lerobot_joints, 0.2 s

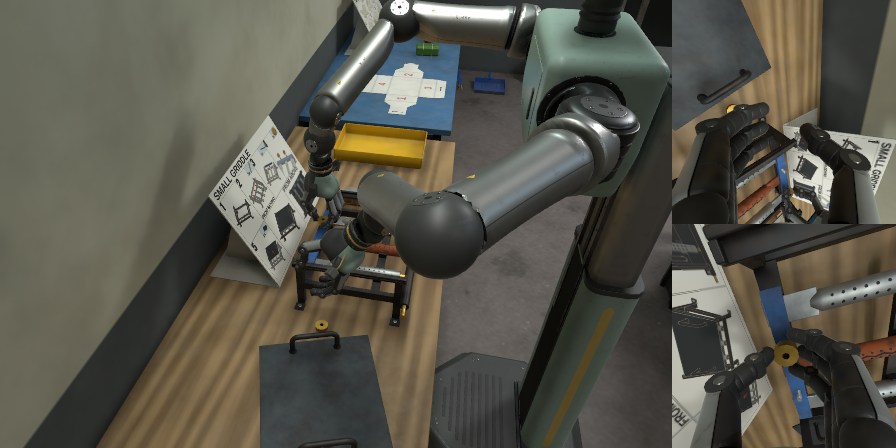R joints 96 5 -128 76 -55 14 -7, 570 -47 114, -1 -1 -100, -99 16 1, 24, tips 0 -20 145, 23 13 145, 0 22 147, -23 11 144. L joints 96 59 -122 131 -46 -48 -44, 516 251 195, 62 0 -79, 78 -18 61, 36, tips 0 28 145, 23 -25 147, 0 -26 147, -23 -26 147. Torso joints 823. Base. Camera 286 985 933, 18 -76 -62, -97 -23 -1
{"right_j1.pos": 95.9, "right_j2.pos": 4.9, "right_j3.pos": -127.7, "right_j4.pos": 76.2, "right_j5.pos": -55.1, "right_j6.pos": 14.1, "right_j7.pos": -6.9, "right_grip.pos": 19, "right_thumb_x.pos": 0.0, "right_thumb_y.pos": -19.7, "right_thumb_z.pos": 144.6, "right_index_x.pos": 23.0, "right_index_y.pos": 12.7, "right_index_z.pos": 144.7, "right_middle_x.pos": 0.0, "right_middle_y.pos": 22.2, "right_middle_z.pos": 146.9, "right_ring_x.pos": -23.0, "right_ring_y.pos": 11.1, "right_ring_z.pos": 144.4, "left_j1.pos": 96.4, "left_j2.pos": 59.1, "left_j3.pos": -122.0, "left_j4.pos": 130.5, "left_j5.pos": -46.4, "left_j6.pos": -48.4, "left_j7.pos": -44.0, "left_grip.pos": 29, "left_thumb_x.pos": 0.0, "left_thumb_y.pos": 27.6, "left_thumb_z.pos": 145.1, "left_index_x.pos": 23.0, "left_index_y.pos": -25.5, "left_index_z.pos": 146.7, "left_middle_x.pos": 0.0, "left_middle_y.pos": -26.1, "left_middle_z.pos": 146.9, "left_ring_x.pos": -23.0, "left_ring_y.pos": -25.6, "left_ring_z.pos": 146.5, "t1.pos": 822.8, "forward.pos": 0.0, "left.pos": 0.0, "turn_left.pos": 0.0}

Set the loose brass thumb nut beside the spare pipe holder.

{"right_j1.pos": 96.4, "right_j2.pos": 4.7, "right_j3.pos": -127.8, "right_j4.pos": 76.9, "right_j5.pos": -55.1, "right_j6.pos": 14.0, "right_j7.pos": -34.0, "right_grip.pos": 7, "right_thumb_x.pos": 0.0, "right_thumb_y.pos": -5.8, "right_thumb_z.pos": 139.7, "right_index_x.pos": 23.0, "right_index_y.pos": 12.5, "right_index_z.pos": 145.2, "right_middle_x.pos": 0.0, "right_middle_y.pos": 8.1, "right_middle_z.pos": 142.9, "right_ring_x.pos": -23.0, "right_ring_y.pos": 10.6, "right_ring_z.pos": 144.4, "left_j1.pos": 96.7, "left_j2.pos": 59.2, "left_j3.pos": -121.9, "left_j4.pos": 130.8, "left_j5.pos": -47.0, "left_j6.pos": -48.3, "left_j7.pos": -43.5, "left_grip.pos": 29, "left_thumb_x.pos": 0.0, "left_thumb_y.pos": 28.7, "left_thumb_z.pos": 145.4, "left_index_x.pos": 23.0, "left_index_y.pos": -25.3, "left_index_z.pos": 146.9, "left_middle_x.pos": 0.0, "left_middle_y.pos": -26.0, "left_middle_z.pos": 147.0, "left_ring_x.pos": -23.0, "left_ring_y.pos": -25.3, "left_ring_z.pos": 146.7, "t1.pos": 820.9, "forward.pos": 0.0, "left.pos": 0.0, "turn_left.pos": 0.0}
